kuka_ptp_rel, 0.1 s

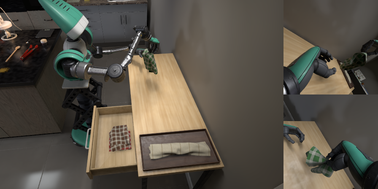R joints 90 23 -58 84 66 -86 24, 568 -22 1201, 0 0 -100, 87 50 0, 0, tips 15 33 124, 23 47 124, 2 47 126, -13 47 121, -27 49 109. L joints 15 29 -5 90 114 -50 11, 536 156 1047, -2 -100 3, -100 2 -2, 30, tips 15 -24 124, 21 -70 125, 4 -70 126, -12 -70 122, -27 -72 109. Torso joints 317. Base. Camera 354 -1139 1863, 9 71 -70, 99 -12 0

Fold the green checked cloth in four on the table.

R: PTP_REL {A1 0.25, A2 -0.24, A3 -0.02, A4 -0.13, A5 -0.19, A6 -0.25, A7 0.49}
L: PTP_REL {A1 -0.69, A2 -2.85, A3 0.34, A4 0.06, A5 1.07, A6 1.31, A7 -0.89}
L: GRIP(29.8)
